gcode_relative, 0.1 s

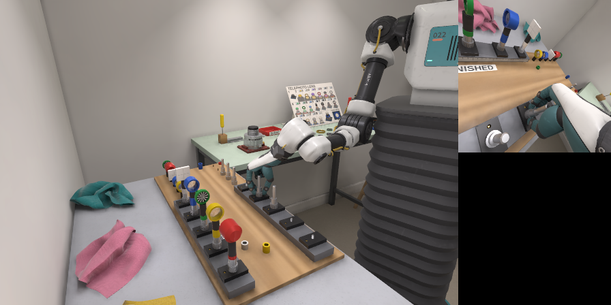R 500 -345 61, 0 0 -100, 27 -96 0, 11, tips 13 32 123, 23 61 125, 6 57 124, -10 43 56, -22 42 51. Base. Camera 1096 114 459, -67 -66 -34, -69 72 -4

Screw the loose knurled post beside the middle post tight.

G91 G1 X0.0 Y0.0 Z0.0 A0.0 B0.0 C0.0 S0.0
M100 (thumb) -6.9 -14.0 4.0
M100 (index) 1.9 9.0 3.0
M100 (middle) 0.0 4.9 2.0
